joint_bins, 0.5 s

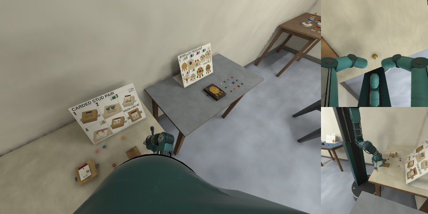R joints 18 -8 109 39 -90 108, 355 -16 44, 0 1 -100, -53 -85 -1, 32, tips 0 -25 137, 21 12 136, -21 12 136. Torso joints 767. Base. Camera 103 -13 852, 58 -10 -81, -17 -99 0

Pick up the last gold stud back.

128 129 122 128 132 124 49 128 131 127 127 127 128 129 128 128 128 128 128 128
